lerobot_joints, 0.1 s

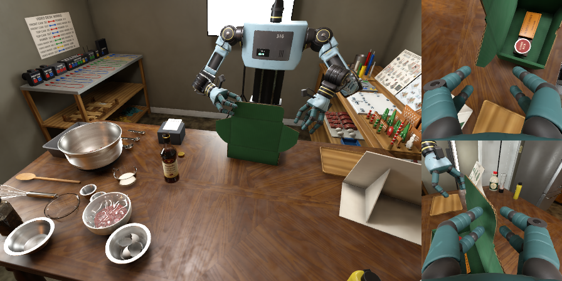R joints 21 25 -13 98 85 -56 33, 573 -88 1157, 47 85 -24, 88 -46 10, 26, tips 19 -21 131, 19 21 131, -19 21 131, -19 -21 131. L joints 34 37 -24 103 59 -90 49, 537 192 1099, 30 -37 -88, -93 -32 -19, 65, tips 19 40 131, 19 -41 131, -19 -40 131, -19 40 131. Torso joints 857. Base. Camera 1423 59 1581, -79 -24 -56, -29 96 -1
{"right_j1.pos": 20.7, "right_j2.pos": 25.0, "right_j3.pos": -13.2, "right_j4.pos": 98.2, "right_j5.pos": 85.0, "right_j6.pos": -56.3, "right_j7.pos": 32.7, "right_grip.pos": 23, "right_thumb_x.pos": 18.7, "right_thumb_y.pos": -21.2, "right_thumb_z.pos": 130.8, "right_index_x.pos": 18.6, "right_index_y.pos": 20.6, "right_index_z.pos": 130.9, "right_middle_x.pos": -18.6, "right_middle_y.pos": 20.8, "right_middle_z.pos": 131.1, "right_ring_x.pos": -18.6, "right_ring_y.pos": -20.5, "right_ring_z.pos": 130.9, "left_j1.pos": 33.8, "left_j2.pos": 37.3, "left_j3.pos": -23.6, "left_j4.pos": 103.4, "left_j5.pos": 59.5, "left_j6.pos": -90.2, "left_j7.pos": 48.8, "left_grip.pos": 58, "left_thumb_x.pos": 18.6, "left_thumb_y.pos": 40.5, "left_thumb_z.pos": 130.7, "left_index_x.pos": 18.6, "left_index_y.pos": -40.7, "left_index_z.pos": 131.1, "left_middle_x.pos": -18.6, "left_middle_y.pos": -40.4, "left_middle_z.pos": 131.1, "left_ring_x.pos": -18.6, "left_ring_y.pos": 40.4, "left_ring_z.pos": 131.0, "t1.pos": 856.8, "forward.pos": 0.0, "left.pos": 0.0, "turn_left.pos": 0.0}

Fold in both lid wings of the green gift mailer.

{"right_j1.pos": 20.7, "right_j2.pos": 25.0, "right_j3.pos": -13.2, "right_j4.pos": 98.3, "right_j5.pos": 85.0, "right_j6.pos": -56.2, "right_j7.pos": 32.7, "right_grip.pos": 23, "right_thumb_x.pos": 18.7, "right_thumb_y.pos": -21.4, "right_thumb_z.pos": 130.8, "right_index_x.pos": 18.6, "right_index_y.pos": 20.8, "right_index_z.pos": 130.7, "right_middle_x.pos": -18.6, "right_middle_y.pos": 20.6, "right_middle_z.pos": 130.4, "right_ring_x.pos": -18.6, "right_ring_y.pos": -21.0, "right_ring_z.pos": 130.6, "left_j1.pos": 35.7, "left_j2.pos": 37.4, "left_j3.pos": -24.1, "left_j4.pos": 99.5, "left_j5.pos": 58.6, "left_j6.pos": -83.0, "left_j7.pos": 35.1, "left_grip.pos": 58, "left_thumb_x.pos": 18.6, "left_thumb_y.pos": 40.4, "left_thumb_z.pos": 130.8, "left_index_x.pos": 18.6, "left_index_y.pos": -40.6, "left_index_z.pos": 131.1, "left_middle_x.pos": -18.6, "left_middle_y.pos": -41.0, "left_middle_z.pos": 131.1, "left_ring_x.pos": -18.6, "left_ring_y.pos": 41.0, "left_ring_z.pos": 131.0, "t1.pos": 856.8, "forward.pos": -0.1, "left.pos": 0.0, "turn_left.pos": 0.0}
